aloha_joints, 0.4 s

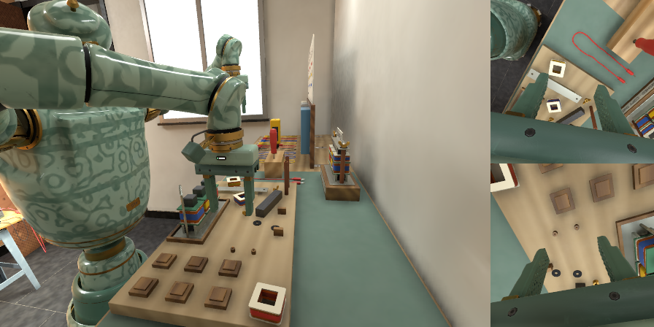R joints 115 33 -109 92 132 -95 -2, 529 -165 136, 0 1 -100, -100 7 0, 63. L joints 124 60 -88 112 162 -136 37, 419 291 286, 1 0 -100, 93 37 1, 60. Torso joints 294. Base. Camera 665 -562 348, -24 93 -29, 97 23 -7
[2.171, 1.055, -1.541, 1.954, 2.820, -2.365, 0.647, 0.55, 2.008, 0.569, -1.905, 1.605, 2.306, -1.651, -0.034, 0.58, 0.294, 0.000, 0.000, 0.000]

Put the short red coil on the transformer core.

[2.171, 1.055, -1.541, 1.953, 2.820, -2.366, 0.647, 0.55, 1.883, 0.619, -1.864, 1.272, 2.267, -1.693, -0.332, 0.58, 0.294, 0.000, 0.000, 0.000]
